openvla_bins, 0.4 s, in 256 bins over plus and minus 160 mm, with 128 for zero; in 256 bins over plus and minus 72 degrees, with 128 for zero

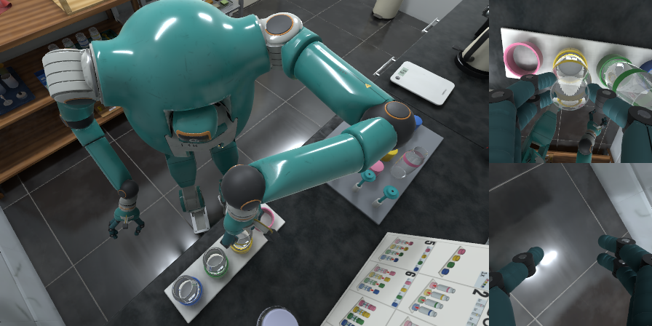R -489 289 1058, -26 82 50, -91 -5 -40, 61, tips 0 -39 145, 12 39 146, -12 39 146. L -7 161 612, -2 52 85, -65 64 -41, 32, tips 0 26 145, 12 -24 147, -12 -24 147. Base. Camera 1536, 3 -51 -86

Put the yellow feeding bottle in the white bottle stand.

128 128 128 128 128 128 123 128 128 128 128 128 128 128 128 128 128 128 128 128 128 128 73 128 140 131 128 118 130 128 118 130 128 128 128
